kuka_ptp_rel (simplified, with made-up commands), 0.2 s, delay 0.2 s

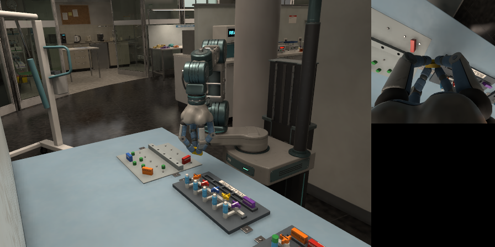R joints 34 -77 -3 108 1 75 -32, 423 113 92, 0 -1 -100, 27 96 -1, 18, tips 0 -19 157, 19 0 157, 0 19 157, -19 0 157. Torso joints 497. Base. Camera 928 916 502, -47 -82 -32, -86 51 -3

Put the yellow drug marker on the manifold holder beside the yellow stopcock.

PTP_REL {A1 -6.73, A2 2.42, A3 4.76, A4 -5.53, A5 0.54, A6 0.92, A7 10.18}
GRIP(4.0)
